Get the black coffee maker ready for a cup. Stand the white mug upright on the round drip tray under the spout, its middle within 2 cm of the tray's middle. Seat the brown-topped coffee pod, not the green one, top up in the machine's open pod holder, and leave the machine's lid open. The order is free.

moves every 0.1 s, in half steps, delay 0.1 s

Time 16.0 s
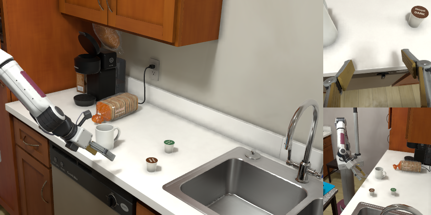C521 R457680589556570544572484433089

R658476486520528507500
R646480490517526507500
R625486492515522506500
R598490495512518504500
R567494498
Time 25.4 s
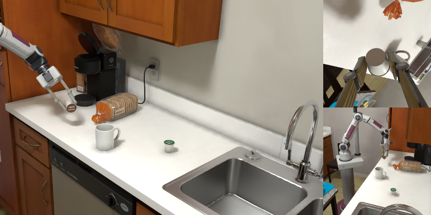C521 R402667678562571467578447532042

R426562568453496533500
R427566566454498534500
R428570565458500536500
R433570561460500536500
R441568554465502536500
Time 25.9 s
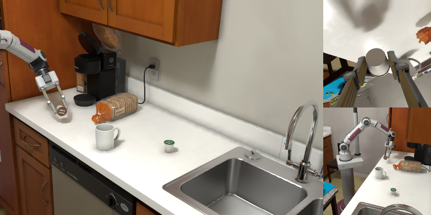C521 R389679690548570447586476546042

R451560546471502531500
R462548534477502526500
R475532522
R486518512493500510500
hold
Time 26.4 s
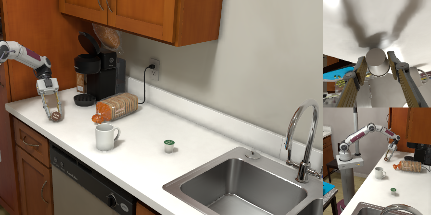C521 R380688698535567435588499547042

hold
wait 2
R500502500
R500506500
R500508500
R500510500
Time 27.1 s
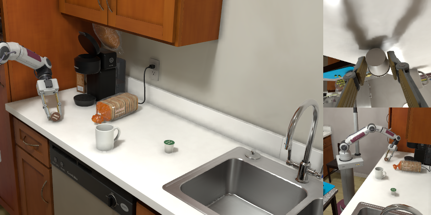C521 R380689698535567434588500547042

R500512500
R500512500
R500512500
R500500500
hold
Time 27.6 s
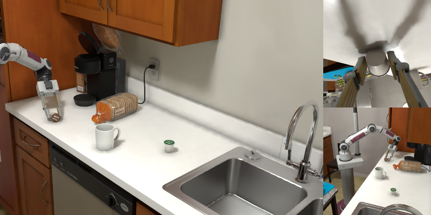C521 R380691698535567434588500547042

hold
hold
hold
hold
R500500500500500500516
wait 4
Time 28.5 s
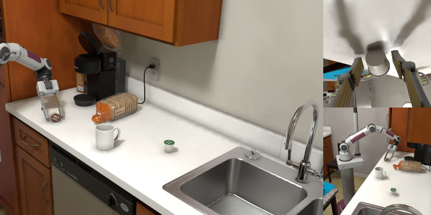C521 R380691698535567434588500547058

hold
hold
hold
hold
R500492500
R499484502500500500503
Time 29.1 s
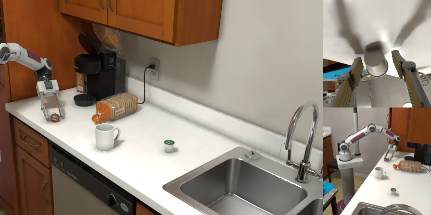C521 R380691698535567434588500547058

R498468503500498500500
R497458505500494500500
R498450503497486500500
R500450503497478500500
R503458500494466501500
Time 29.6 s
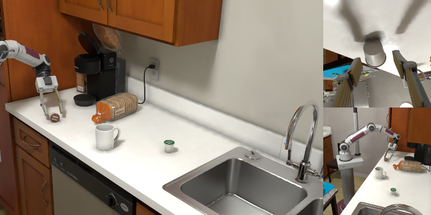C521 R380685699537567435587501550061

R504468498494458501500
R503480495493450503500
R505486493493446503500
R506488492492444504500
R506490492492444504500
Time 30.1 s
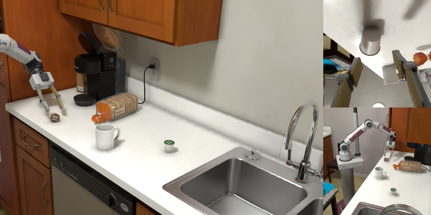C521 R381679698555565447567504574061

R505490493492444504500
R505490493491444506500
R505490493491444506500
R505490493491444506500
R503492492491444506500
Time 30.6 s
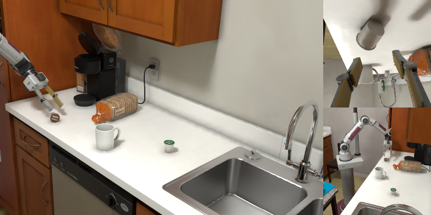C521 R382677697568565466536511593061

R503492492493444507500
R503490492493444507500
R504490491493444507500
R504490491493444507500
R504490491493444507500
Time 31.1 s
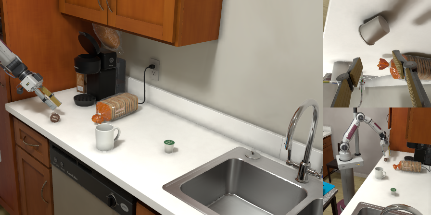C521 R383676695574566489501516599061

R502490490493444507500
R502490490493444507500
R502490490494444505500
R504492488494444505500
R502492487494444505500
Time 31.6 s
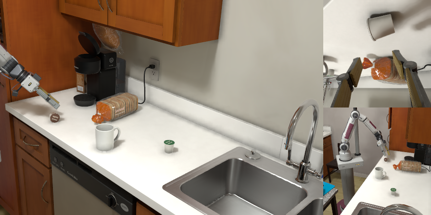C521 R383674693571569512465520592061

R503492485492444504500
R503494485492444504500
R503494485493444503500
R504498483492446501500
R503500482492446501500
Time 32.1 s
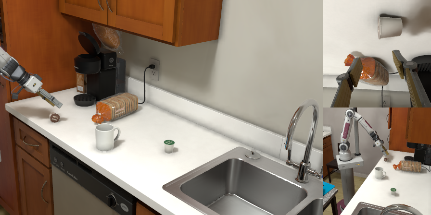C521 R384673691561572533435522573061

R503504482491446503500
R503506482491444503500
R504506483492444501500
R504508483490444500500
R504510483490444500500
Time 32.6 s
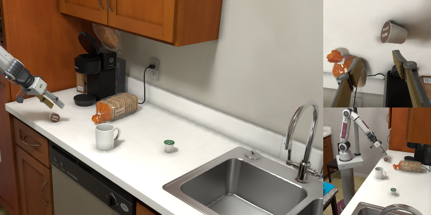C521 R385673688546575548414525544061

R504512483489444502500
R504514483489444502500
R503514485491444503500
R501516484491444503500
R503512485491444503500
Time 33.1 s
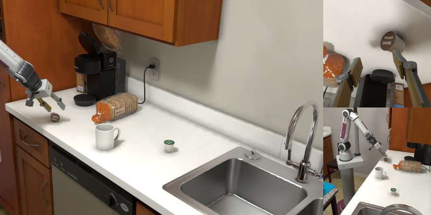C521 R386676685527579556404526510061

R503512485492444504500
R505512486493446503500
R504512488493446503500
R502512487493446503500
R502512487493450503500
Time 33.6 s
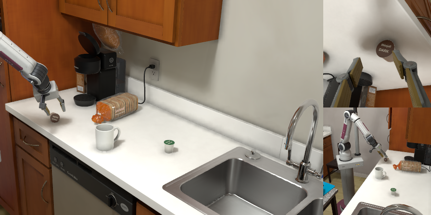C521 R386677683507581558405524478061

R502510490495456504500
R501508491496466502500
R501506496499476502500
R501502496499486502500
R501502498500492500500
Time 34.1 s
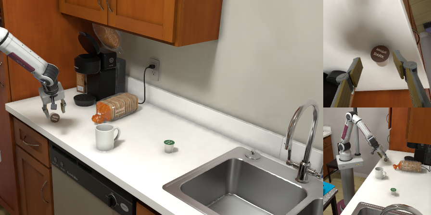C521 R386679681491583555414522454061

hold
hold
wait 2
R498506506499500502500
R495516511499502502500
R492530521498502503500
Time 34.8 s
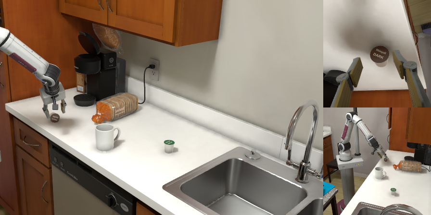C521 R386679681490583555415521453061

R489544529498504503497
R490548532
R490546532499504502496
R493536524499502502500
R496526517
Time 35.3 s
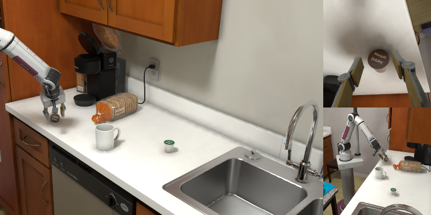C521 R385686686490583554413519454057

hold
hold
hold
R500500500500500500487
hold
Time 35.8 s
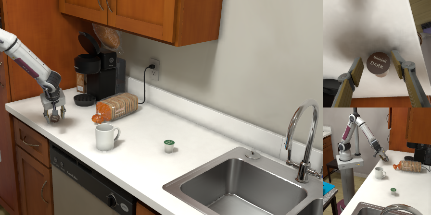C521 R384689688490584554413519454057

hold
hold
hold
R500500500500500500497
hold
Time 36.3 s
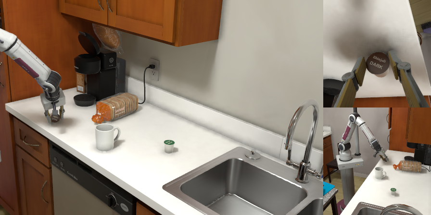C521 R384689688490584554413519454046

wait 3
R500494500
R499486502501498498500
R500472507499496494500
R500458514498492489500
R502446526495486479500
R503438534492480473500
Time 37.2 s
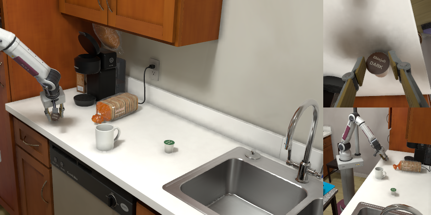C521 R384686689490584554414520453046

R505434542491474464500
R504434547489470460500
R505434549488468458500
R503434551489466456500
R503432551489466456500
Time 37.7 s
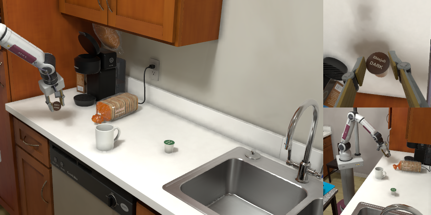C521 R385675696500588548428533439046

R505432549490466454500
R505432549490466454500
R505432549489466456500
R505432549489466456500
R505430549489468456500
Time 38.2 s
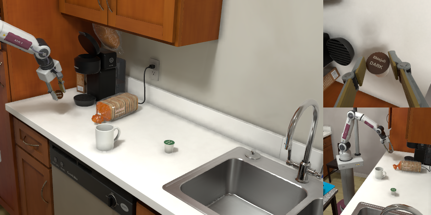C521 R386663705516589543455545423046

R505430549490468454500
R505430549489468453500
R505430549489466453500
R503430548488466455500
R503430548489466456500
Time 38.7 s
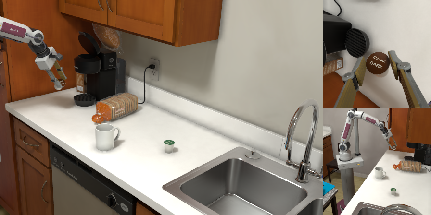C521 R387649715534584542490547412046

R503430548489466456500
R503430548489466456500
R505430549488466455500
R505430549489468453500
R505430549489468453500
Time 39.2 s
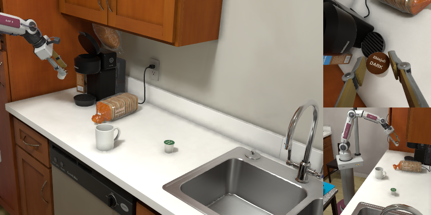C521 R387637723546577544518540410046

R503430548490466454500
R502430550489466456500
R502430550489466456500
R502432550489468456500
R503434548489468456500
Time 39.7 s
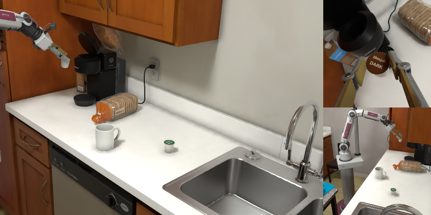C521 R388623733557565550549522416046

R504438544490470459500
R501448537491474464500
R501458530492480473500
R501472520495488482500
hold
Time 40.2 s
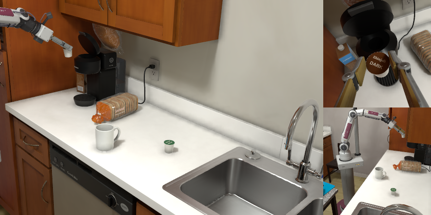C521 R388613740562554557566503425046

R501492506501496496500
hold
R500500500
hold
hold
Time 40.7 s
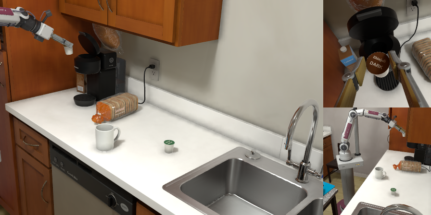C521 R388612741562553558568501426046

R507502505502502497500
R515502510505502493500
R527506521510502490500
R537508528515502486500
R542508534517500483500
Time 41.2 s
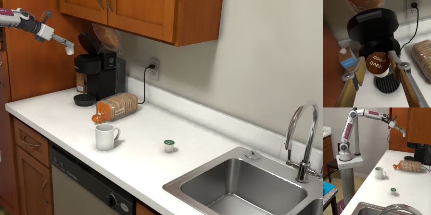C521 R391612742564549559567501426046

R544508535518500481500
R543510537517498483500
R538512536516498484500
R536520535514498488500
R533526533511498491500
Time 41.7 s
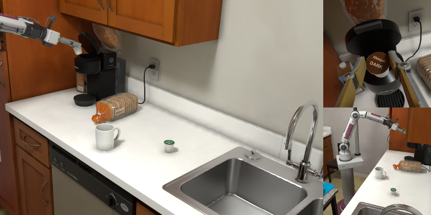C521 R399614749569535563567502426046

R532532532
R530536531
R528538527499500502500
R524538524494500505500
R521534519492502509500
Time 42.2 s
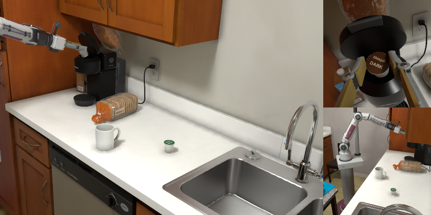C521 R404620754569531565568502427046

R517528517488500511500
R515522513486502512500
R511518512485500514500
R508516510484500516500
R506516509483500517500
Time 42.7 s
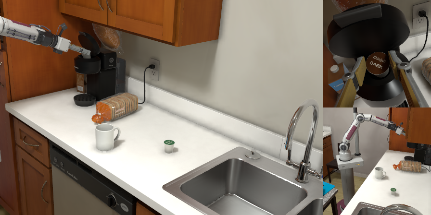C521 R407625757568540562567501426046

R507514507483500517500
R506514509483498517507
R503510507487498515500
R501506506
hold
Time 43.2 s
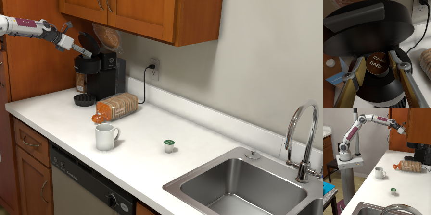C521 R409627759562554557567501426053

R499502502499498502500
hold
hold
hold
R497496498501500498500
R493490493502500497500
